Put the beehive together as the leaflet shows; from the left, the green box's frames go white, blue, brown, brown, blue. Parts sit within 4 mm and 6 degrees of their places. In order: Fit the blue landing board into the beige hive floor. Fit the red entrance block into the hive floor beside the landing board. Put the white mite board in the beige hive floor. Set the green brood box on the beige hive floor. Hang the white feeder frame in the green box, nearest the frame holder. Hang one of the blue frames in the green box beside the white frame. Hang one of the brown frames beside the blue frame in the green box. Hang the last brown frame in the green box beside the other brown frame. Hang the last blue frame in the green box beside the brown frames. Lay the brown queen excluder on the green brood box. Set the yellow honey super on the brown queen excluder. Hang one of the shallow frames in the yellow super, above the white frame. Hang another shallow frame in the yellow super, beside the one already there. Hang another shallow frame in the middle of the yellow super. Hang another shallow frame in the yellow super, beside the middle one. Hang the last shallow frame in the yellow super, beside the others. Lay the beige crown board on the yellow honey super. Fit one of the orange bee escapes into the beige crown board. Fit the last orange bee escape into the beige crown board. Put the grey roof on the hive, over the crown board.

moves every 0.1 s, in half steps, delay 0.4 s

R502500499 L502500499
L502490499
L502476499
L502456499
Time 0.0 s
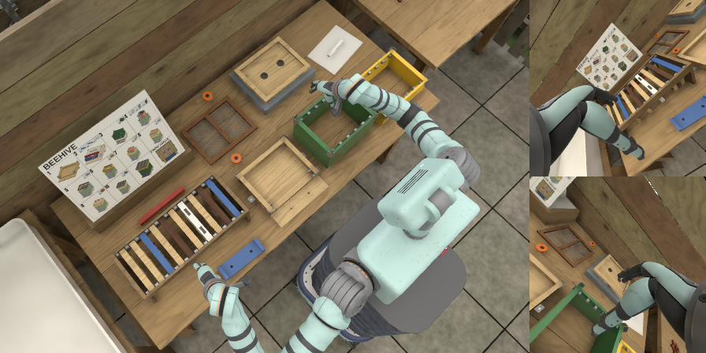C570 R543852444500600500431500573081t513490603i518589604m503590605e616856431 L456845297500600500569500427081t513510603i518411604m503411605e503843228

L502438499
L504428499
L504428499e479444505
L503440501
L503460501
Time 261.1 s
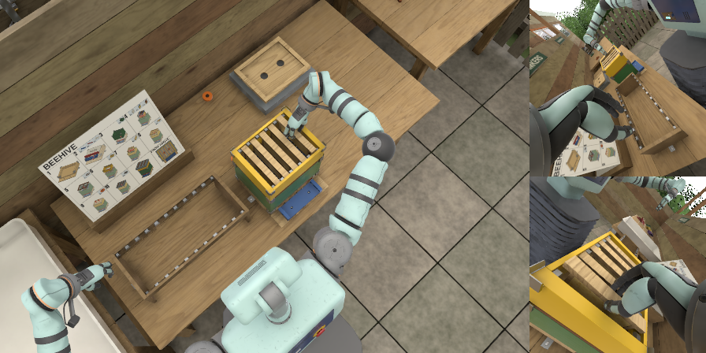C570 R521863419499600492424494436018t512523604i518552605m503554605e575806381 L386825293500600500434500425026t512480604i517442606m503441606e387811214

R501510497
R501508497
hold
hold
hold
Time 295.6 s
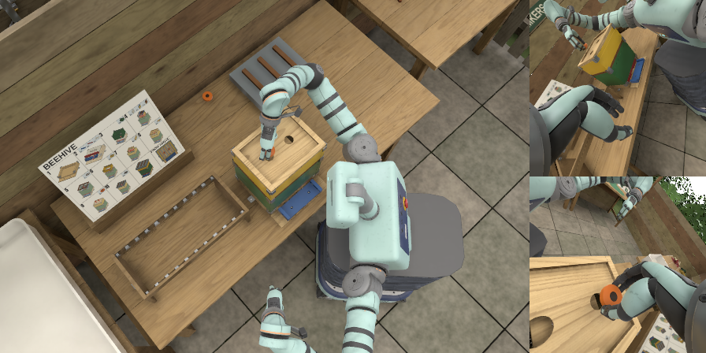C570 R498853399500600501469501405035t513515604i518562605m503562605e535855469 L503865282500600500508500400026t512480604i517442606m503441606e556856225

hold
hold
R503508501501498502500
R504516499499498504500
R504520499
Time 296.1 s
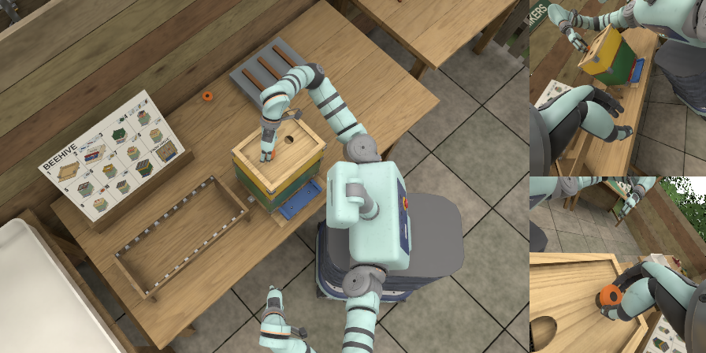C570 R498856398501600500469501405035t513515604i518562605m503562605e535855469 L503865282500600500508500400026t512480604i517442606m503441606e556856225

R503520501
R503516501
R502512499
R502508499i499490498m501494498
R503506501
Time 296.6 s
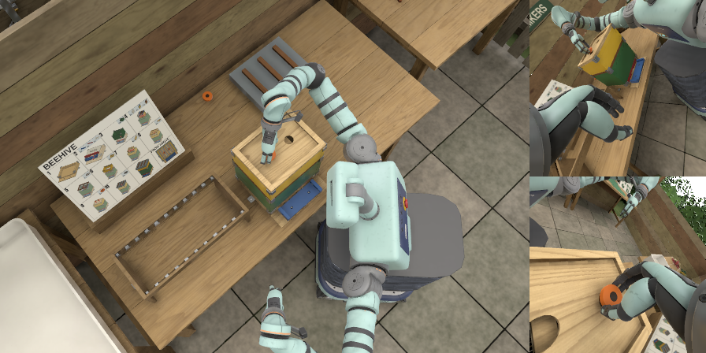C570 R499860398499600500470500405035t513515604i518562605m503562605e536857471 L503865282500600500508500400026t512480604i517442606m503441606e556856225

hold
hold
Rt501511499i499492499m500496499
Rt500504500i500498500m500499500
Rt500499500i500501500m500501500
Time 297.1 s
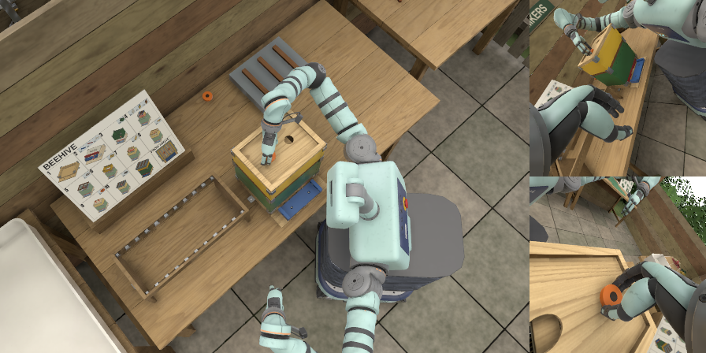C570 R499861398499600500470499405035t513515604i518562605m504562605e537858472 L503865282500600500508500400026t512480604i517442606m503441606e556856225

Rt500499500i500502500m500502500
Rt500499500i500503500m500502500
Rt500498500i500503500m500503500
Rt500494500i500507500m500507500
Rt500490500i500511500m500511500
Rt500490500i500511500m500511500
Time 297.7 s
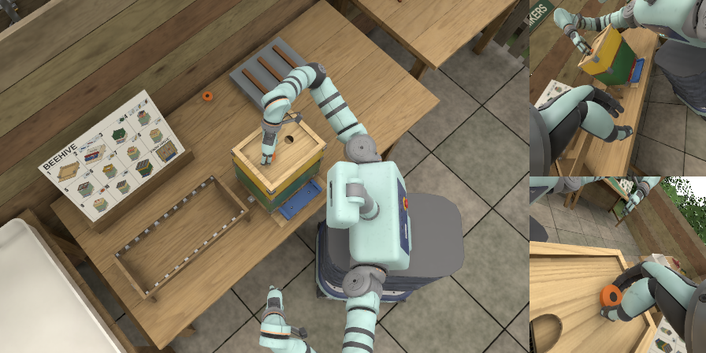C570 R499861398499600500470500405038t512513604i518563605m504563605e537858471 L503865282500600500508500400026t512480604i517442606m503441606e556856225

Rt501492499i500509499
R502500499t501497500m500505500
R502484499t500502500i499500500m500502500
R502462499t500506501i500496501m500498500
R502440499t500512500i500491501m500494500
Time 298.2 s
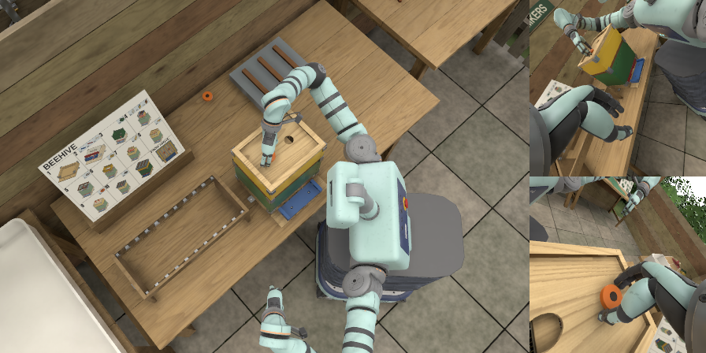C570 R499861398499600500470500405055t512505605i518573605m504573605e537858472 L503865282500600500508500400026t512480604i517442606m503441606e556856225

R499428504500502500500t500502500i500497500m500498500
R489434523503508501500t500502500i500498500m500499500
R473450545503514503500t500496500i500502500
R459486565504520505500
R451522578504526505500
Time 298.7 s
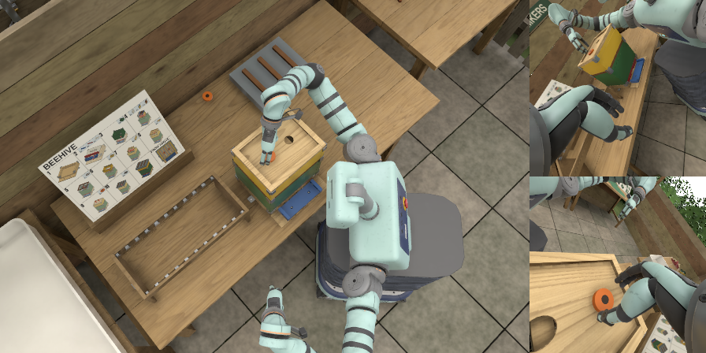C570 R499851398499600500470500405050t513509605i518571606m504573605e534852467 L503865282500600500508500400026t512480604i517442606m503441606e556856225

R448540583506526504500
R448542583506526506500
R448540581506526506500
R448540581506526504500
R446540582506526504500
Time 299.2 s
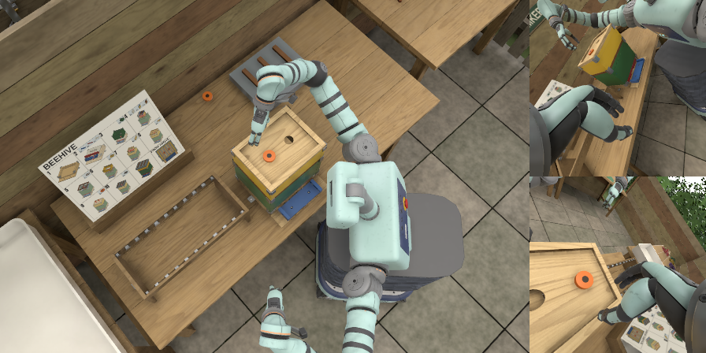C570 R488846414497600503454501411054t513506605i518572606m504573605e539851470 L503865282500600500508500400026t512480604i517442606m503441606e556856225

R446540582506526506500
R447540580506526506500
R447540580506528506500
R446540582506528506500
R448540581506526506500
